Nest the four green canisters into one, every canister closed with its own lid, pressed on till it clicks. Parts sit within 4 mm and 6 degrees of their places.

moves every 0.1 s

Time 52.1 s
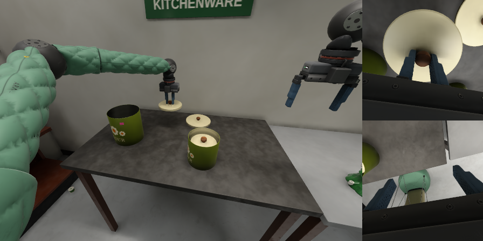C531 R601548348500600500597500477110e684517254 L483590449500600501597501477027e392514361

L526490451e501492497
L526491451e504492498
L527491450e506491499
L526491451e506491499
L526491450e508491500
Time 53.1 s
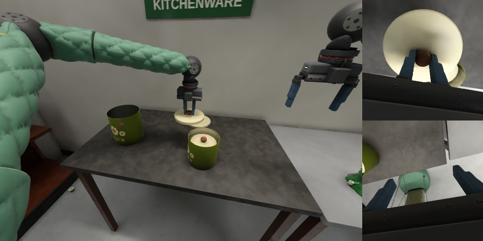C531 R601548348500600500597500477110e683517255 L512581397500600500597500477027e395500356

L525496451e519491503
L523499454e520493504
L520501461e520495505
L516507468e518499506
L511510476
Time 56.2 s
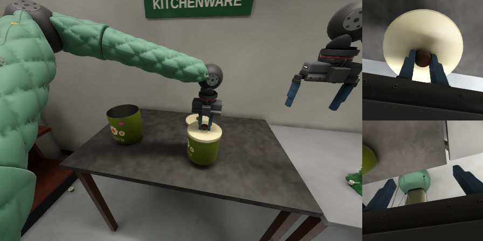C531 R601548348500600500597500477110e683517254 L526583371500600499597500477027e405494356

L491440501e489485488
L485440505e486486487
L480445509e483489486
L473451512e478494486
L465456514e473499487
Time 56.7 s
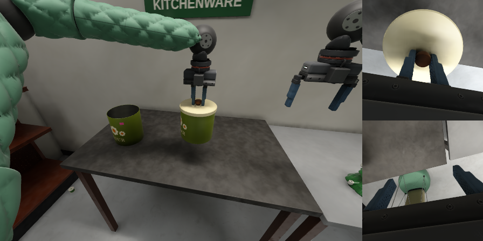C531 R601548348500600500597500477110e683517255 L518558375500600500597500477027e394487348

L459463516e470503487
L454469519e468507488
L450478521e467511488
L448484522e467514489
L447489522e467517489
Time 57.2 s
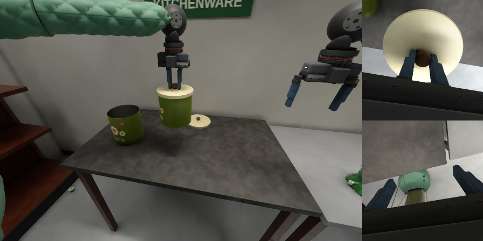C531 R601548348500600500597500477110e684517255 L492544386500600500597500477027e376490340

L447492521e469518490
L447493521e470518489
L447494522e473518490
L447494522e475518490
L446494522e477518490
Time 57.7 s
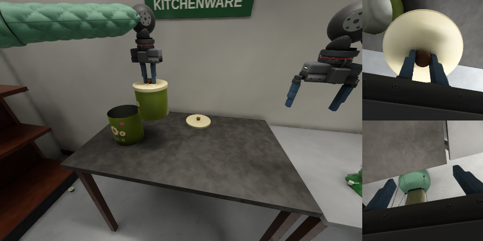C531 R602548348500600500597500477110e684517255 L465542398500600500597500477027e359499332

L448494522e480517491
L448494522e481516491
L448494522e483515492
L449495521e486514493
L453497519e489513495
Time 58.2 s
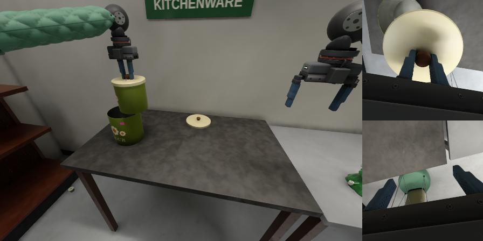C531 R602548348500600500597500477110e684517255 L438541409500600500597500477027e348507325

L458498517e491511496
L466500514e494509499
L473501512e497507501
L482503508e499505502
L489503504
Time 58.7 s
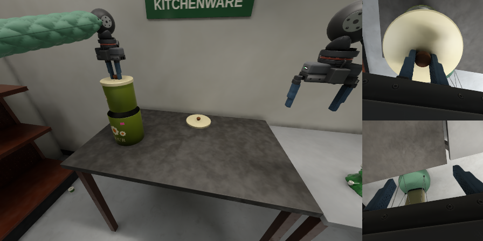C531 R602548348500600500597500477110e684517255 L424543416500600500597499477027e342512321

L496501500
hold
hold
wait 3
L503496498
hold
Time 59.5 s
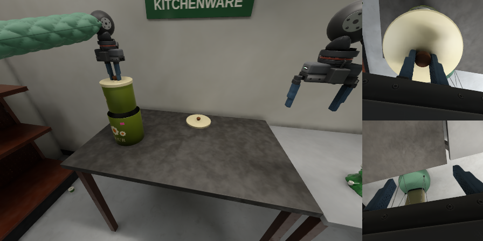C531 R602548348500600500597500477110e684517255 L423544416500600500597500477027e342513321

hold
hold
hold
L500504499
L499514499
L499525499
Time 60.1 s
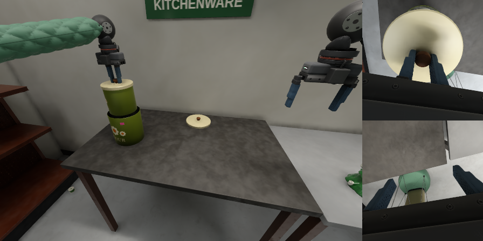C531 R602548348500600500597500477110e684517255 L423549416500600500597500477027e341515321

L500532499e500510505
L500538498e500511505
L501540498e499512505
L501541498e500513507
L501541498e501512507
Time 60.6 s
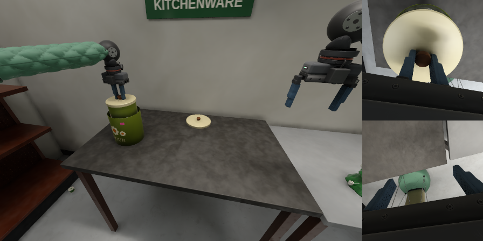C531 R602548348500600500597500477110e684517255 L423571416500600500597500477027e338522321

L501539498e501513507
L501536499e502511507
L501529499e503509508
L500523498e504507508
L501515498e504503507
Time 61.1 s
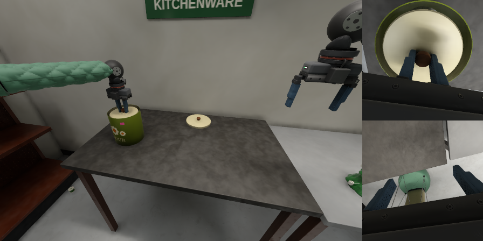C531 R602548348500600500597500477110e684517255 L423589416500600500597500477027e337528322

L501509498e505501507
L501502499
hold
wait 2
L500498498
L500499499
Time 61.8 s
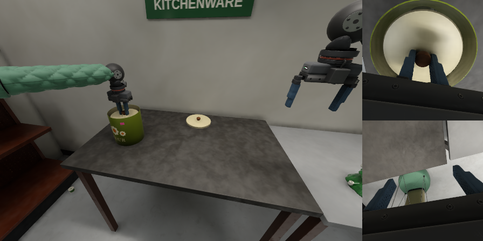C531 R602548348500600500597500477110e684517255 L423591416500600500597500477027e337528322

L500501499
L501501499
L501502498
L501500498
L500500499
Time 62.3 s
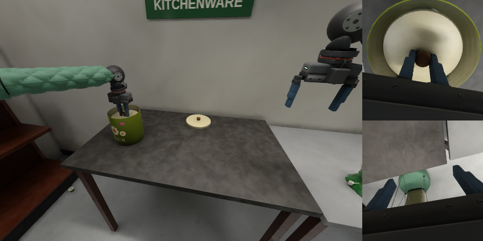C531 R602548348500600500597500477110e684517255 L423593416500600500597500477027e337529323

hold
hold
L500497499500500500500
hold
hold
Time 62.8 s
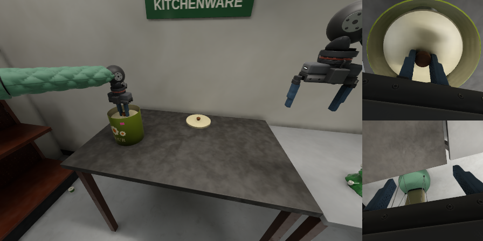C531 R602548348500600500597500477110e684517255 L423593416500600500597500477027e337529323

hold
L501496498
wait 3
L501496499500500500523
L501499499
L500501499
L500501499
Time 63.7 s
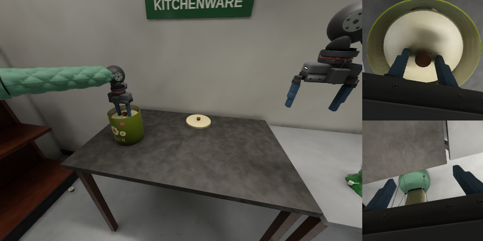C531 R602548348500600500597500477110e684517255 L423593416500600500597500477050e337529323

hold
L501495499
L502487499
L506475501
L513466503e514485512
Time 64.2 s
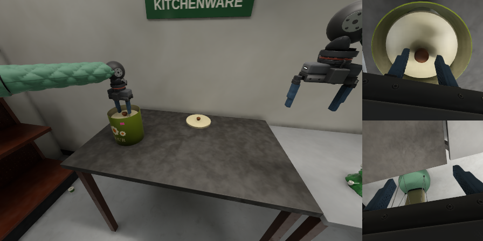C531 R602548348500600500597500477110e684517255 L424587417500600500597500477050e338528323

L524465508e522479519
L534474512e529479526
L544485517e536482533
L549497519e542484537
L552506520e545487538
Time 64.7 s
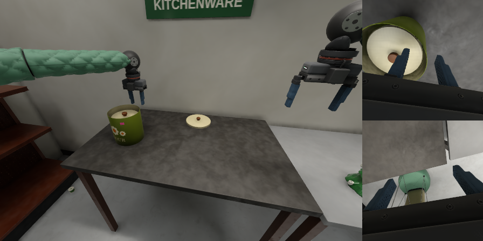C531 R602548348500600500597500477110e684517255 L441579424500600500597500477050e351518335

L552511519e546492538
L551514519e546498537
L550517518e546501535
L549518519e548503534
L548518519e549505532
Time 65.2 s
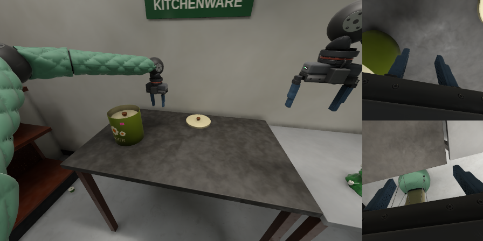C531 R602548348500600500597500477110e684517255 L470588436499600500597500477050e373516351

L550519519e551509532
L549519519e552510530
L548518519e553511528
L548518519e554513526
L550518519e556516525
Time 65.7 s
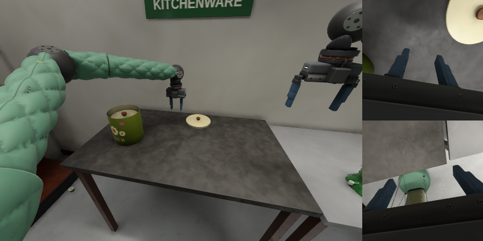C531 R601548348500600500597500477110e683517254 L496598446499600499597500477050e397519365

L548518519e557518523
L548520519e558521521
L546520519e558525519
L544519518e557525516
L540519516e555525513
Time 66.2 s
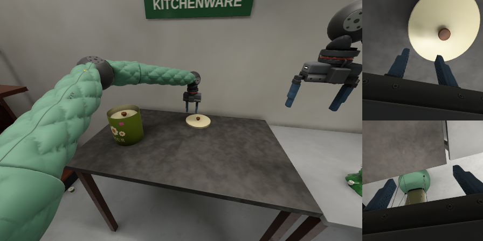C531 R601549347500600500597500477110e683517254 L520609456499600499597500477050e423527373

L533517513e547523509
L526516510e540524507
L518513507e532520505
L509509504
L504506501
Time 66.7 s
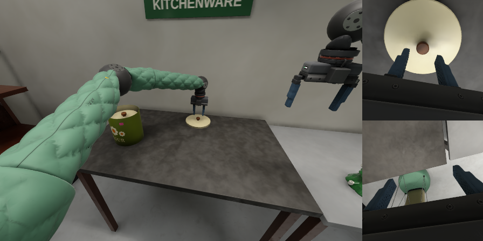C531 R601548347500600500597500477110e683517254 L531617460500600500597500477050e438533376

hold
hold
hold
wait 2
L498498500
L497498500
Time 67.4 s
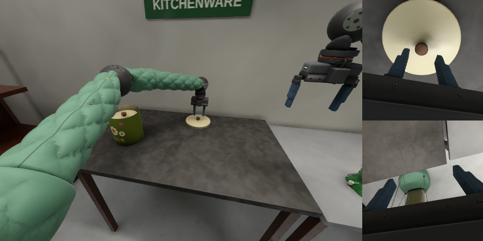C531 R601548347500600500597500477110e683517254 L531617460500600500597500477050e438534376

L496499500
hold
hold
L499498499
hold
L499502499
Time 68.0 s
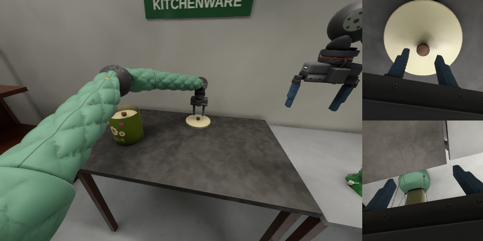C531 R601548347500600500597500477110e683517254 L530617461500600500597500477050e438534376

L499509499
L499515500
L499517500
L499515499
L499511498
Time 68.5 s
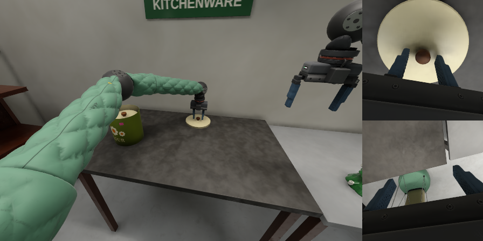C531 R601549347500600500597500477110e683517254 L530625461500600500597500477050e438539377

L499506499500500499460
L499502499500500499460e511508501
L498500499500500500460
L499498499500500500460
hold
hold
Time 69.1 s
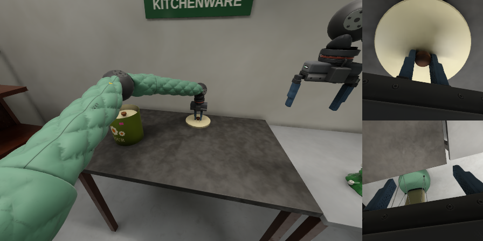C531 R601548347500600500597500477110e683517254 L530627461500600500597500477027e439539377

L499498499
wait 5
L499498499
hold
hold
L499489498
L499478498
L497465498
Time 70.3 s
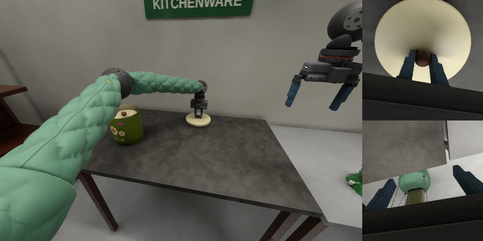C531 R601548347500600500597500477110e683517254 L531621460500600500597500477027e438537377

L494457497e503486498
L489449496e497481496
L483446493e491479495
L476448490e484479494
L471452488500500500500e479480493
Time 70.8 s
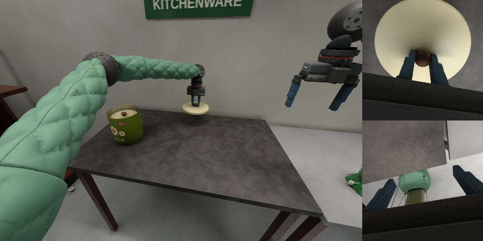C531 R601548347500600500597500477110e683517254 L523597457500600500597500477027e429524373

L464458486e472483492
L457463482e465485490
L453470480e461488489
L450475479e458491487
L448482479e458496487
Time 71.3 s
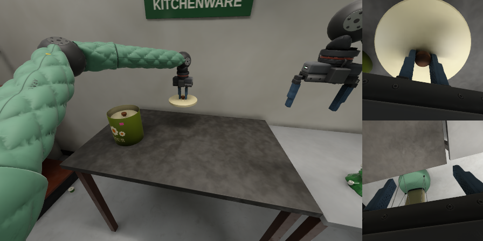C531 R601548347500600500597500477110e683517254 L501581448501600501597500477027e407513366

L448487479e458499485
L446489478e456500483
L446491477e457502482
L447490478e459503481
L447491478e460505480
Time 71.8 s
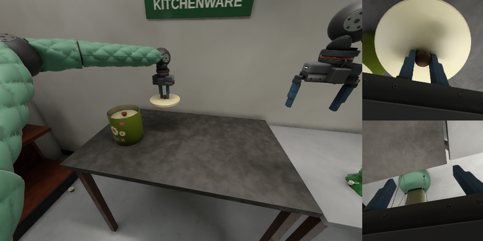C531 R602548348500600500597500477110e684517254 L475576437501600501597500477027e381511354

L447490478e461506479
L446491478e461507477
L447491478e463508476
L446492477e463510474
L447493477e464513474
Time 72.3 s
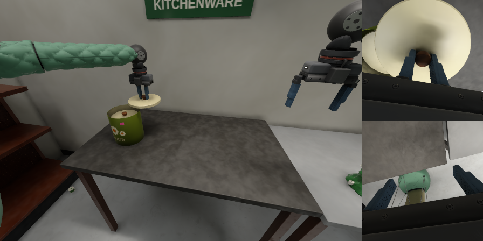C531 R602548348500600500597500477110e684517255 L448572426501600500597499477027e358514339

L448494478e466514474
L451498479e470515476
L457502481e474515478
L467507485e482514485
L475509489e487512489
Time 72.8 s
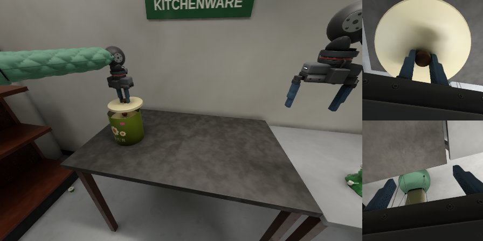C531 R602548348500600500597500477110e684517255 L426574417501600500597499477027e341522324

L486509493
L493508496
L498504497
L500500498
hold
hold
